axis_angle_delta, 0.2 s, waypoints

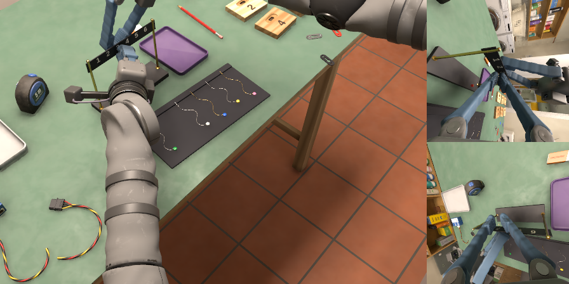R 777 -62 135, 21 44 -88, -3 -89 -45, 12. L 741 -62 127, 74 -61 -26, -1 -40 91, 0. Camera 176 349 748, 38 -46 -80, -77 -64 1

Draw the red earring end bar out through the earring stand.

right position: 0.0 0.0 -0.2; rotation: 0.06 0.29 -0.95 0.1; gripper: 0.0
left position: 0.1 0.1 0.0
